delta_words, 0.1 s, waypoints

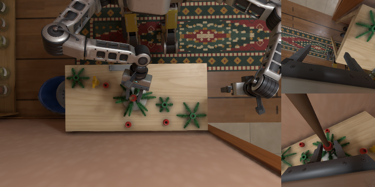R -54 912 -7, -18 67 -72, -97 0 24, 38. L 379 914 29, 0 100 0, -100 0 -7, 110. Camera 1836, -3 100 1, 100 3 0

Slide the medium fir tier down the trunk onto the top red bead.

R right 11 up 16 away 25 tipaway 0 open 3 L left 1 up 1
